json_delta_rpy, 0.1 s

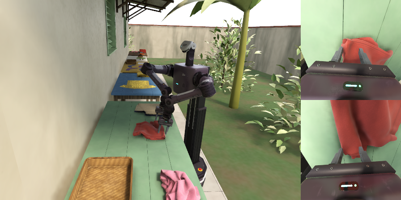R 345 -12 860, 18 -10 -98, 86 -46 20, 50. L 445 179 859, 18 -10 -98, 86 -46 20, 50. Base. Camera 1248 1240 1625, -51 -79 -35, -85 53 3

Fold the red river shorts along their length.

{"right": {"position": {"x": 0.2, "y": -0.8, "z": 12.6}, "rotation": {"roll": 0.1, "pitch": 0.4, "yaw": 0.0}, "grip": 0.55}, "left": {"position": {"x": 0.5, "y": 0.1, "z": 12.1}, "rotation": {"roll": 0.1, "pitch": 0.3, "yaw": 0.0}, "grip": 0.55}}
